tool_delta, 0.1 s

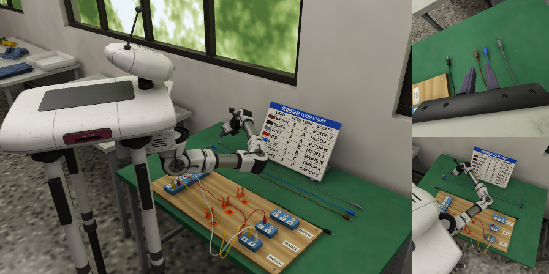R 53 945 1756, -47 72 51, 79 9 61, 21. Base. Camera 1080, -2 48 88, 100 5 0

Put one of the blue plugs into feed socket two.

R509510534500502489500 B500500500
